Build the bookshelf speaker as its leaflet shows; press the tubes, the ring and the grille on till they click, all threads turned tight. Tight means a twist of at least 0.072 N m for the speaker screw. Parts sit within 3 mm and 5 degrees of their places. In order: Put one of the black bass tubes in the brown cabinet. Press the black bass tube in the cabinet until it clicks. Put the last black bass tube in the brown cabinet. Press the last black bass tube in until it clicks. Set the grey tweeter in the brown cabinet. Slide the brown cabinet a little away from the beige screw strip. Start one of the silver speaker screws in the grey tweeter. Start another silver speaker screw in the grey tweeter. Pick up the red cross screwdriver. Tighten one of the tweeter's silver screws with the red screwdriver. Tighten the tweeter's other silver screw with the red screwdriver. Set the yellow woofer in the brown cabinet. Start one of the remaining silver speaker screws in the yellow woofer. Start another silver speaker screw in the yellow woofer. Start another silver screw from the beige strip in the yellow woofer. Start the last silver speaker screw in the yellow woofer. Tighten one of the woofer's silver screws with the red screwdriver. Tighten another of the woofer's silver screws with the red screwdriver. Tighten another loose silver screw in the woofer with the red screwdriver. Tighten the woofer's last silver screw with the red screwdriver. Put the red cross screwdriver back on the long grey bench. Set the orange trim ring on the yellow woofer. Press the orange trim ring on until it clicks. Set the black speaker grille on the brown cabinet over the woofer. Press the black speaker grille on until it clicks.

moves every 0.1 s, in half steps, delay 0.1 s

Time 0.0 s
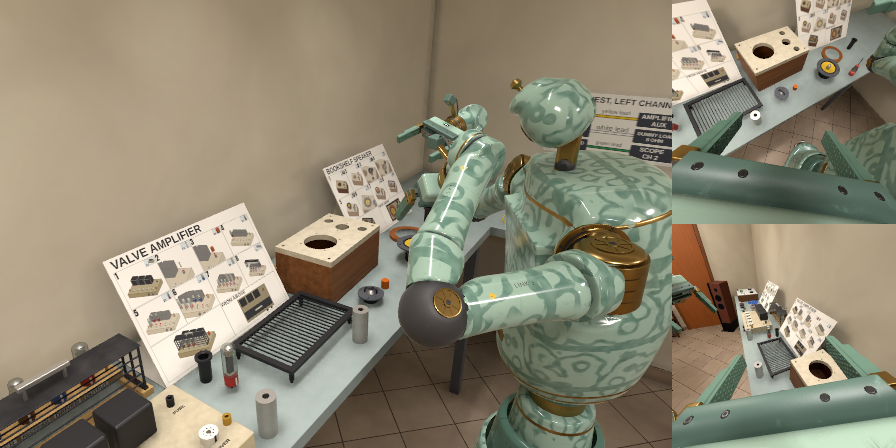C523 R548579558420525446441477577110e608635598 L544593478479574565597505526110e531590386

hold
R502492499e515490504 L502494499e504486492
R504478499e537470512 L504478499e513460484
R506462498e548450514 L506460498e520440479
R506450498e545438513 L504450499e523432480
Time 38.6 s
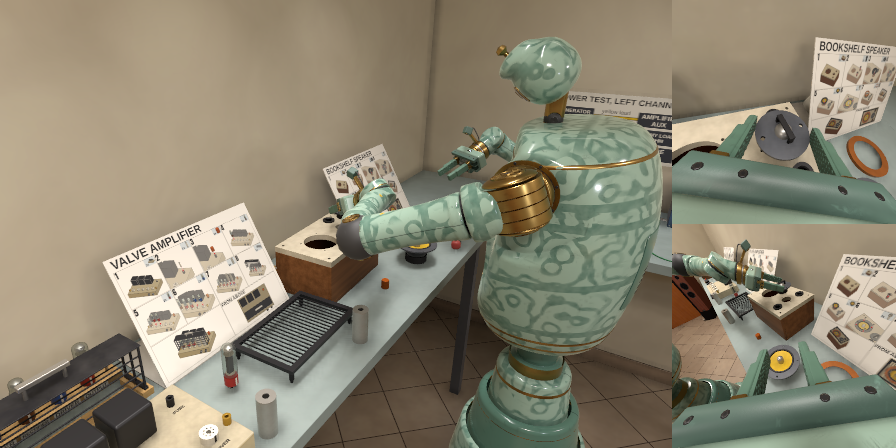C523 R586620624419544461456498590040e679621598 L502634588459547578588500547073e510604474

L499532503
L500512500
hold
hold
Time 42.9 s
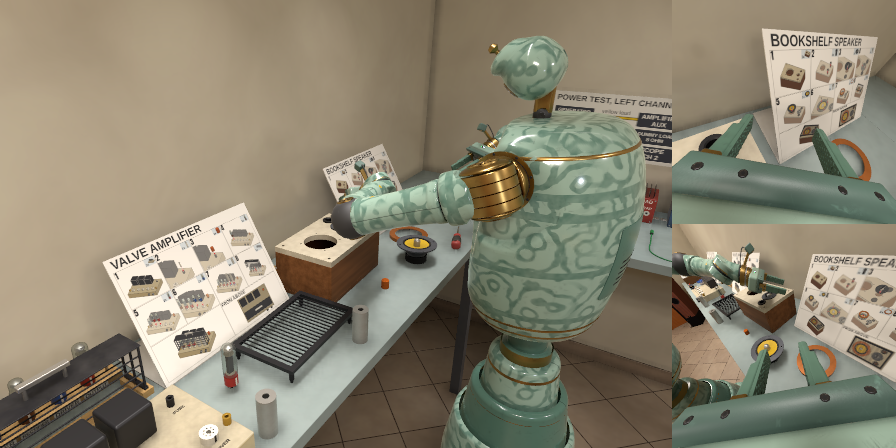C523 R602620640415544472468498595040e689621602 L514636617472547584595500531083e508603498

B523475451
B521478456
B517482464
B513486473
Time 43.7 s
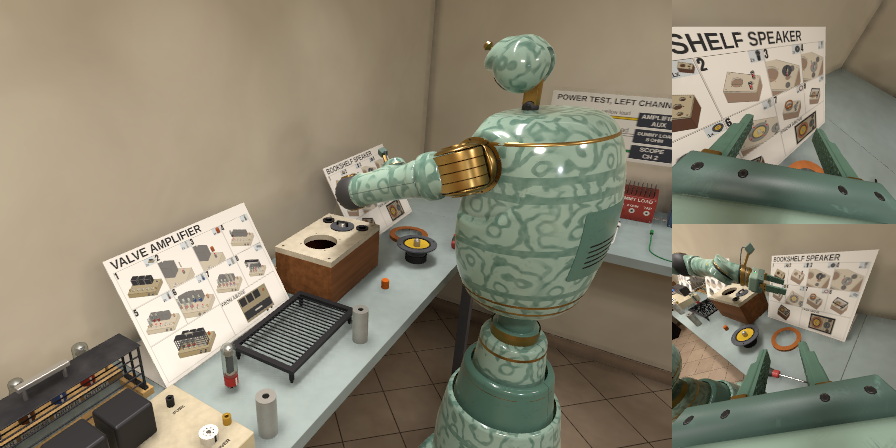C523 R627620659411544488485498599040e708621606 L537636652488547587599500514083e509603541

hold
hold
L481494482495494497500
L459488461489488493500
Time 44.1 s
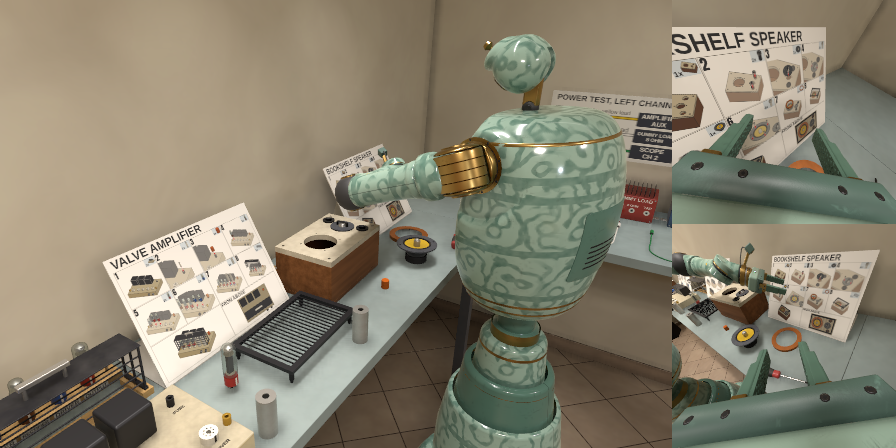C523 R627620659411544488485498599040e708621606 L537636652488548587599500514083e509603541

L441484444486482488500
L430484436482478486507
L423484431482476486500
L421484428482474486513
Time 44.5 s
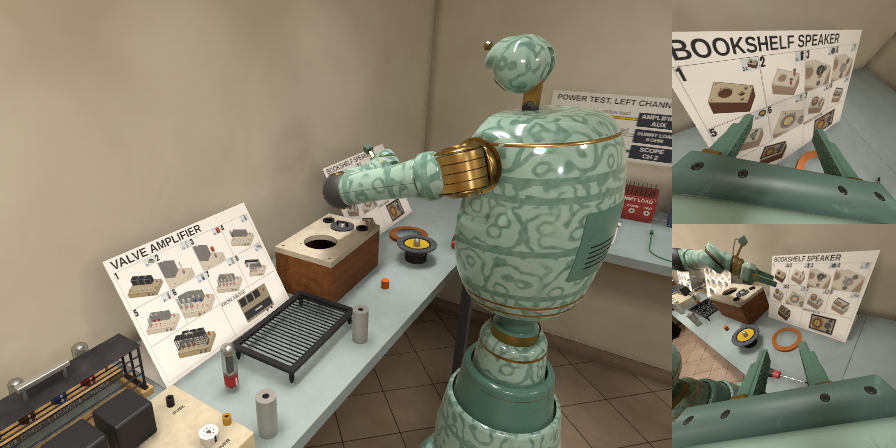C523 R627620659411544488485498599040e708621606 L523632639480558579596494528090e502599533

L421492425480472488500
L422500426480472488504
L422504426481472489500
L421506428483470491500
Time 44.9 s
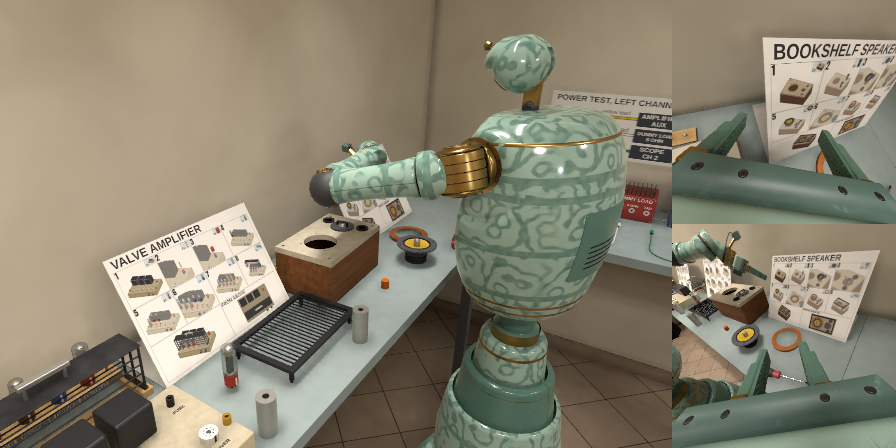C523 R627620659411544488485498599040e708621606 L506631623472571565587490548100e494594523

L421508425483470491500
L421508425483470491500
L422506426484468492500
L422506426484468492500
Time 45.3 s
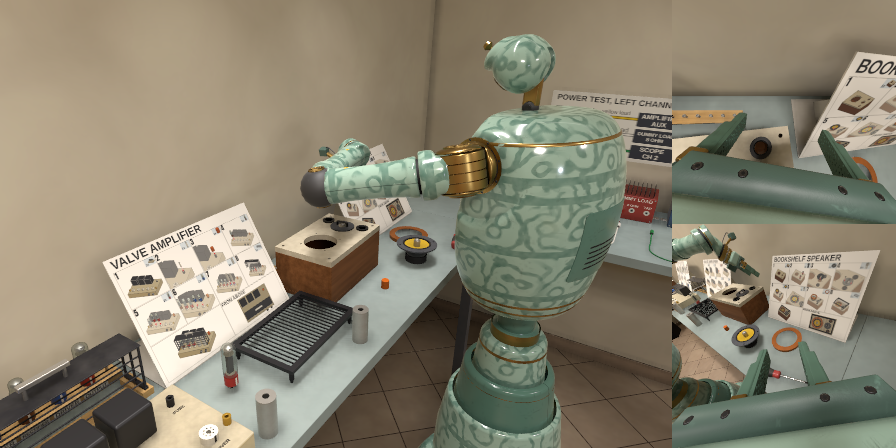C523 R627620659411544488485498599040e708621606 L489633608464580549574492567100e490590513

L424508425484470495500
L429510429485470497500
L443524443488476497500
L459536461492484499500
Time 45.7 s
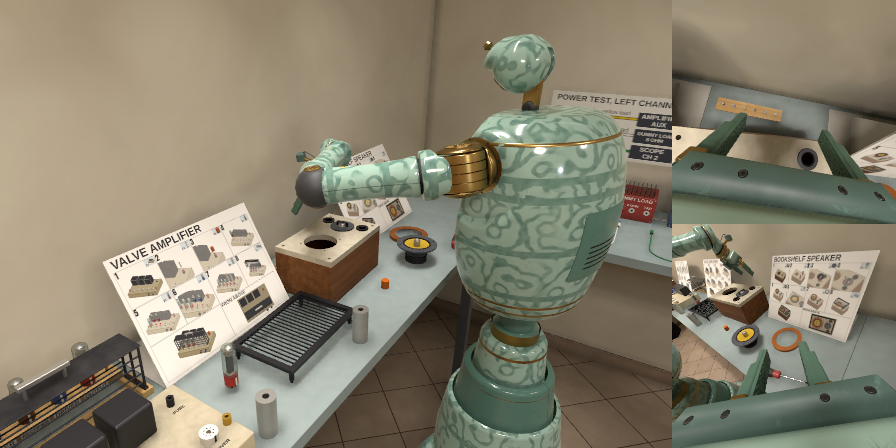C523 R627620659411544488485498599040e708621606 L473635592458586531556498583100e487587504

L477544477496490501500
L491542492
L499526498500498500500
hold
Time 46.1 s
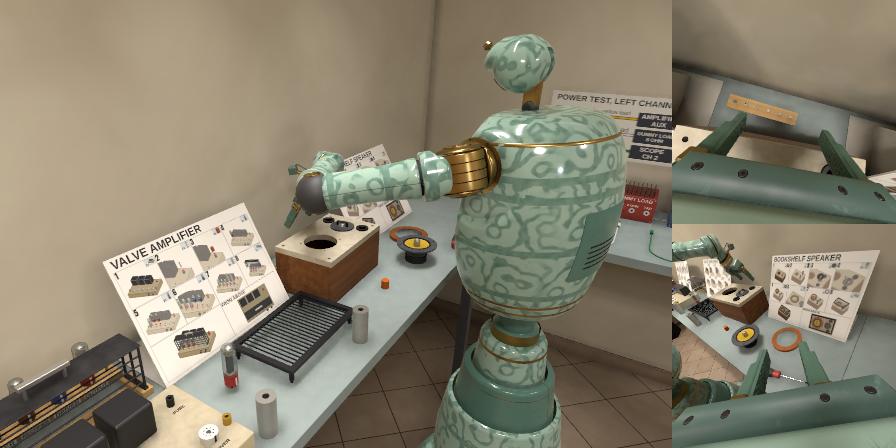C523 R627620659411544488485498599040e708621606 L469644588457586526551500586100e488590502

hold
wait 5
L500516497
L500532497
L500536497
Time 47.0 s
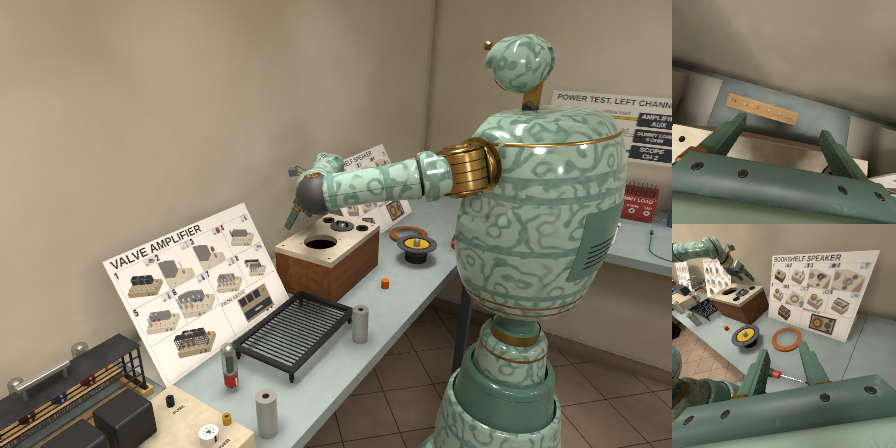C523 R627620659411544488485498599040e708621606 L469646588457586526551500586100e488591502

L500528497499500498500
L502516499
hold
L502500499
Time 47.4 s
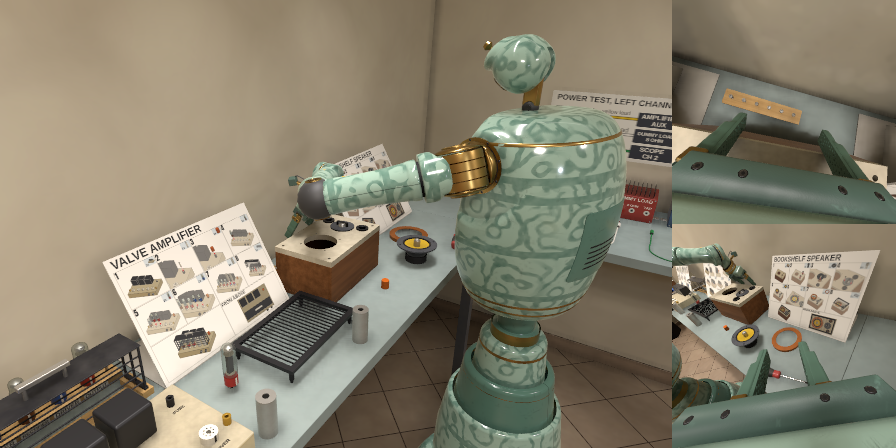C523 R627620659411544488485498599040e708621606 L469652587457587525551500586100e489593503

hold
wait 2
L502498499501502502500
L504498499
L508500497
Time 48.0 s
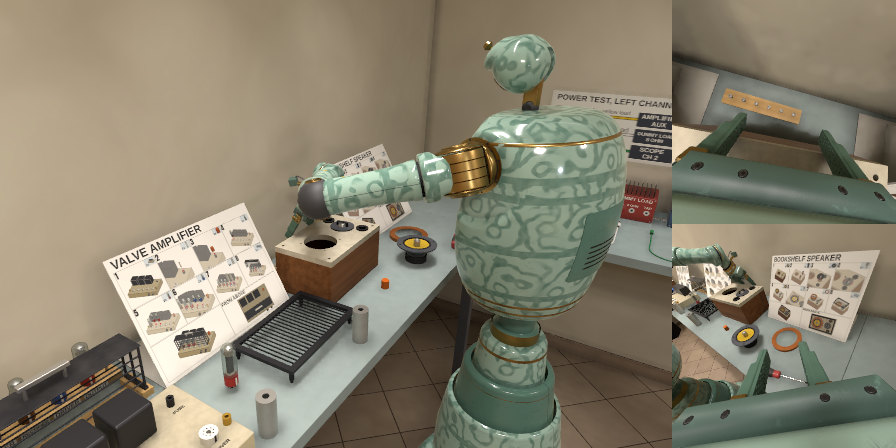C523 R627620659411544488485498599040e708621606 L469652587457587526551500586100e489593502

L506500495
L506500495
L511500494
L515500493
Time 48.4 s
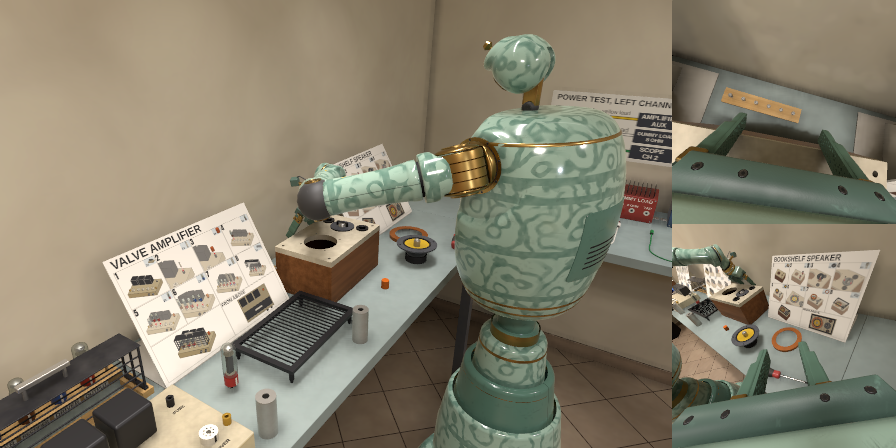C523 R627620659411544488485498599040e708621606 L470652587457586526551500586100e488593502

L519502492
L518502494
L518502494
L518502494
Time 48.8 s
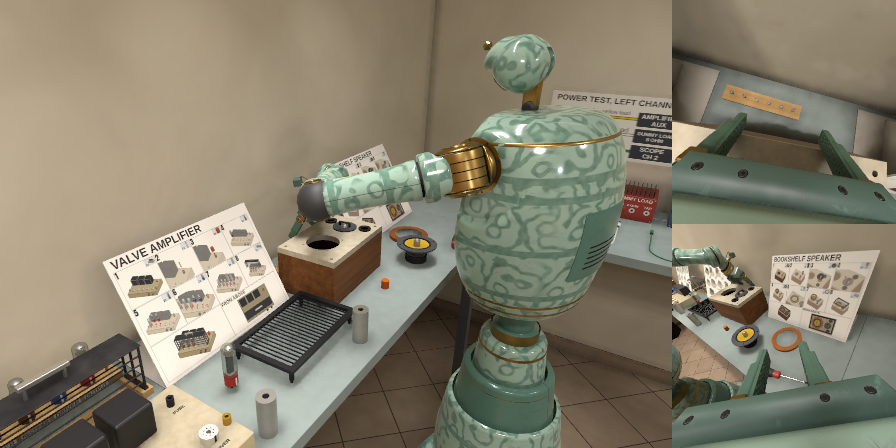C523 R627620659411544488485498599040e708621606 L472652586456586526551500586099e488594501

L518502494
L518502494
L519502495
L519502495
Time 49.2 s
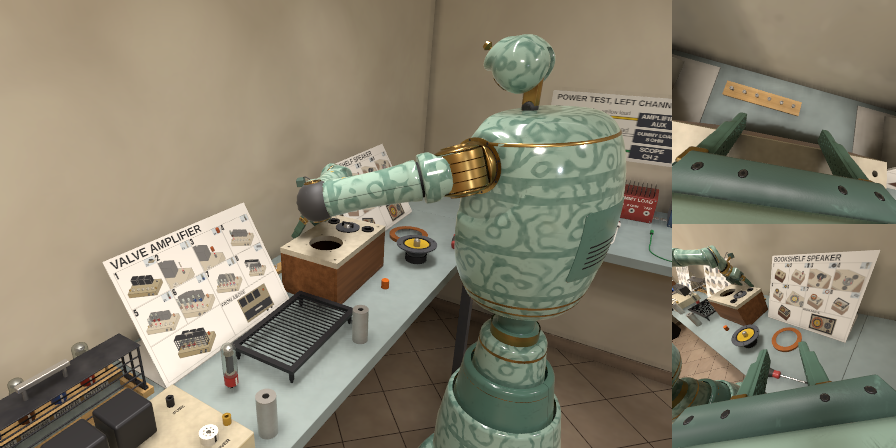C523 R627620659411544488485498599040e708621606 L475652585456586526551500586099e488594500

L518502494
L518502494
L516502495
L519502495
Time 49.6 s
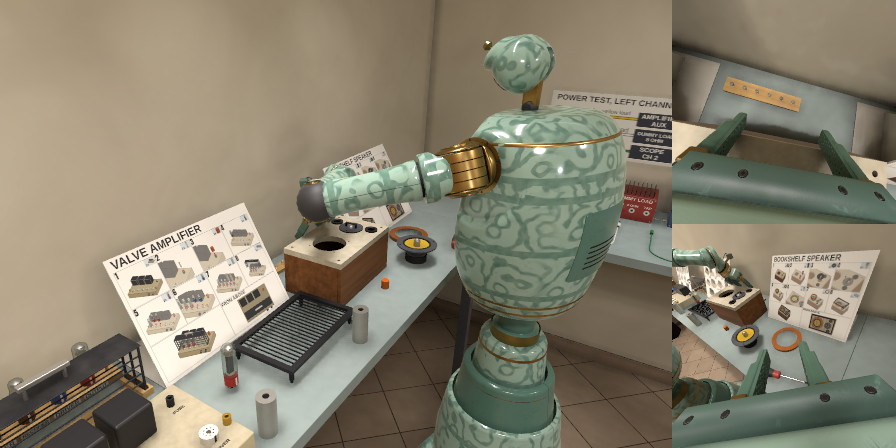C523 R627620659411544488485498599040e708621606 L477652584456586526552500586100e488594500

L519502495
L519502495
L518502494
L516504495
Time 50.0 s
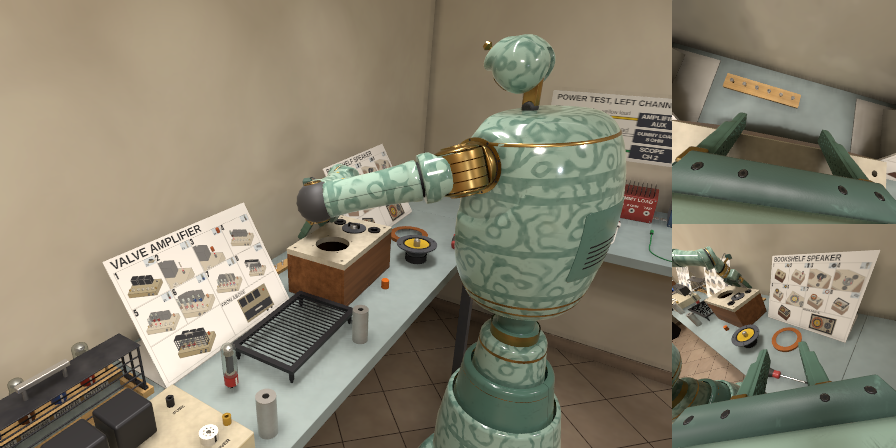C523 R627620659411544488485498599040e708621606 L479651584456586526552501586100e488594500

hold
hold
L504478499500500500500
L502450499
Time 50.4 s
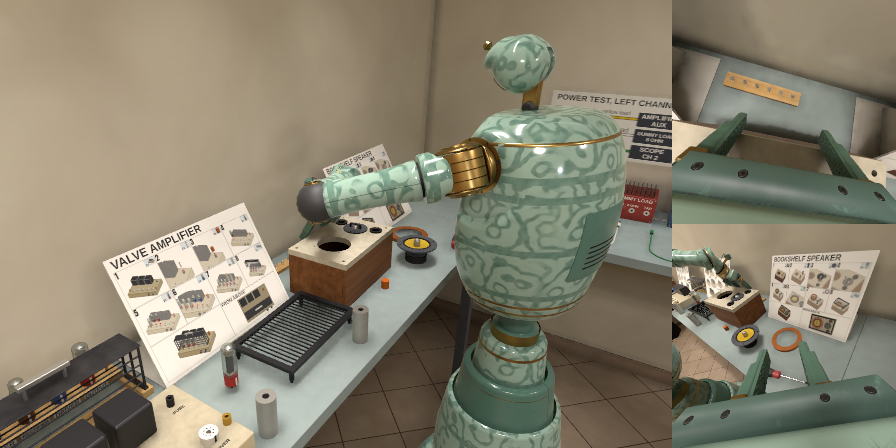C523 R627620659411544488485498599040e708621606 L480651583456586526552501586100e488594500

L493432498
L489436496499498498500
L478462494499492496500
L464490490499486493460
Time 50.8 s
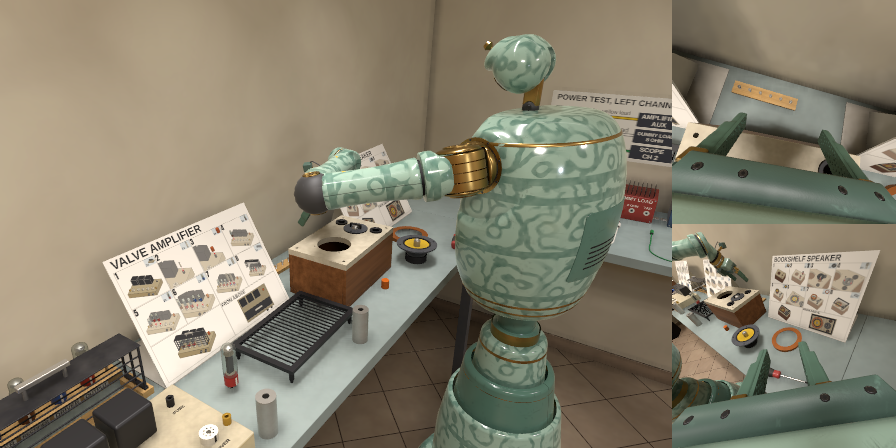C523 R627620659411544488485498599040e708621606 L479638583456586525551500586100e487589499

L446520483498478491460e499496496
L434540480497474490460
L426550479497470487460
L423554479497470487460
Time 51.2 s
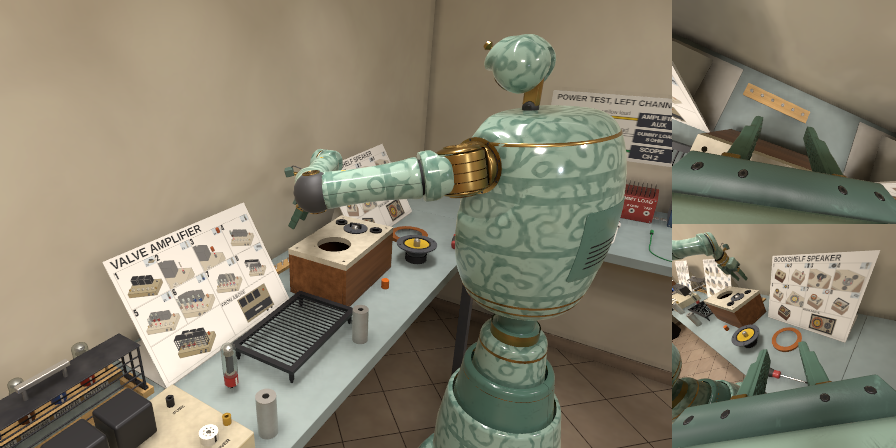C523 R627620659411544488485498599040e708621606 L467644580459590517535499594043e487588499

L423556479497470490500
L428560480497470492500
L441568483497474492500
L457572488498482494500
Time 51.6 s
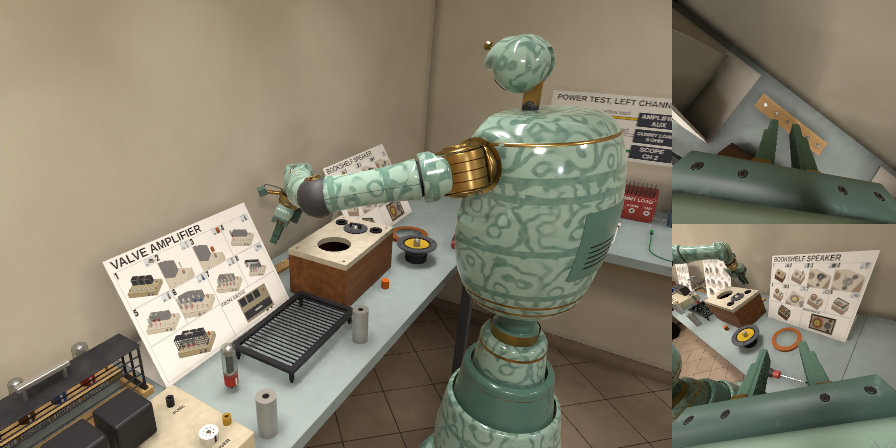C523 R627620659411544488485498599040e708621606 L450657575464593505513499599017e488592503

L477564493499490498500
L492548496
L499526498
hold
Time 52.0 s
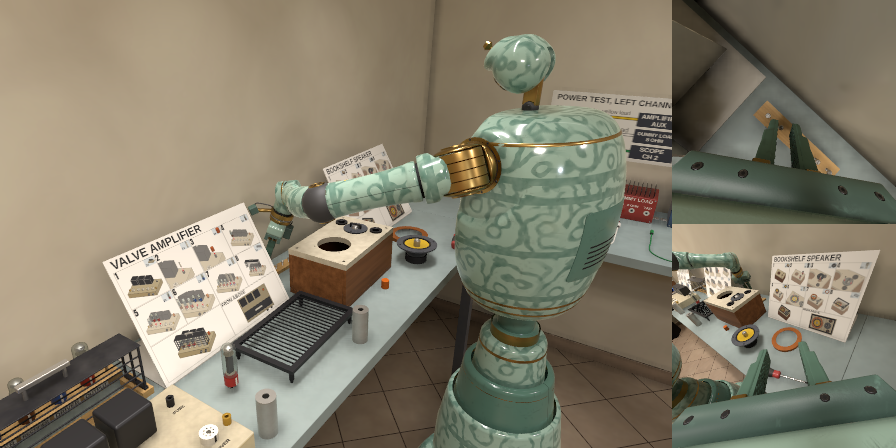C523 R627620659411544488485498599040e708621606 L446669574466594502506500600017e491598508

hold
hold
L501522502
L501542502500498500500
L503544500
